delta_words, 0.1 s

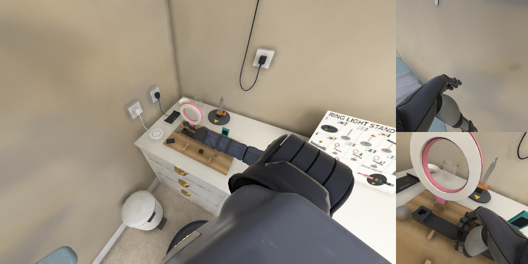R 7 674 530, -26 95 15, 50 0 87, 28, tips 15 25 124, 23 68 125, 6 68 125, -10 40 65, -21 39 59. L -625 277 -131, -35 61 70, 89 0 45, 96, tips 15 12 123, 21 -106 124, 4 -106 125, -13 -107 122, -28 -104 102. Base. Head -42 49. Camera 706, 0 76 65, 100 0 0

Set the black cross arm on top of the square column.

R up 3 close 16t502523493i499489497m500490496r500500497l501500497 L right 0t500500500 B500500500
